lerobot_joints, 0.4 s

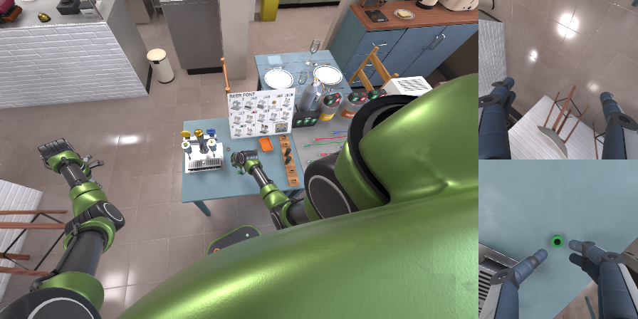R joints 4 -3 77 22 -41 144, 477 -222 838, -4 -2 -100, -94 -34 4, 32, tips 0 -25 145, 12 24 146, -12 24 146. L joints 18 36 57 -13 -103 -16, 688 442 1044, 45 16 -88, -89 4 -45, 126, tips 0 75 145, 12 -74 147, -12 -74 147. Torso joints 831. Base. Head -27 63. Camera 91 -27 1816, 40 -20 -89, -45 -89 0
{"right_j1.pos": 3.7, "right_j2.pos": -2.9, "right_j3.pos": 76.7, "right_j4.pos": 21.7, "right_j5.pos": -40.7, "right_j6.pos": 144.1, "right_grip.pos": 26, "right_thumb_x.pos": 0.0, "right_thumb_y.pos": -25.3, "right_thumb_z.pos": 145.3, "right_index_x.pos": 11.5, "right_index_y.pos": 24.3, "right_index_z.pos": 146.4, "right_middle_x.pos": -11.5, "right_middle_y.pos": 24.0, "right_middle_z.pos": 146.4, "left_j1.pos": 17.7, "left_j2.pos": 36.3, "left_j3.pos": 56.8, "left_j4.pos": -12.6, "left_j5.pos": -102.9, "left_j6.pos": -16.2, "left_grip.pos": 100, "left_thumb_x.pos": 0.0, "left_thumb_y.pos": 75.2, "left_thumb_z.pos": 145.4, "left_index_x.pos": 11.5, "left_index_y.pos": -74.1, "left_index_z.pos": 146.5, "left_middle_x.pos": -11.5, "left_middle_y.pos": -74.1, "left_middle_z.pos": 146.5, "t1.pos": 830.8, "forward.pos": 0.0, "left.pos": 0.0, "turn_left.pos": 0.0, "pan.pos": -26.6, "tilt.pos": 63.0}

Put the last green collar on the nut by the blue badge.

{"right_j1.pos": 3.8, "right_j2.pos": -1.2, "right_j3.pos": 71.3, "right_j4.pos": 23.6, "right_j5.pos": -37.3, "right_j6.pos": 141.6, "right_grip.pos": 26, "right_thumb_x.pos": 0.0, "right_thumb_y.pos": -25.3, "right_thumb_z.pos": 145.2, "right_index_x.pos": 11.5, "right_index_y.pos": 24.7, "right_index_z.pos": 146.5, "right_middle_x.pos": -11.5, "right_middle_y.pos": 24.3, "right_middle_z.pos": 146.0, "left_j1.pos": 17.7, "left_j2.pos": 36.4, "left_j3.pos": 56.7, "left_j4.pos": -12.6, "left_j5.pos": -102.9, "left_j6.pos": -16.1, "left_grip.pos": 100, "left_thumb_x.pos": 0.0, "left_thumb_y.pos": 75.2, "left_thumb_z.pos": 145.4, "left_index_x.pos": 11.5, "left_index_y.pos": -74.1, "left_index_z.pos": 146.5, "left_middle_x.pos": -11.5, "left_middle_y.pos": -74.1, "left_middle_z.pos": 146.5, "t1.pos": 830.7, "forward.pos": 0.3, "left.pos": 0.0, "turn_left.pos": 0.0, "pan.pos": -26.8, "tilt.pos": 63.0}
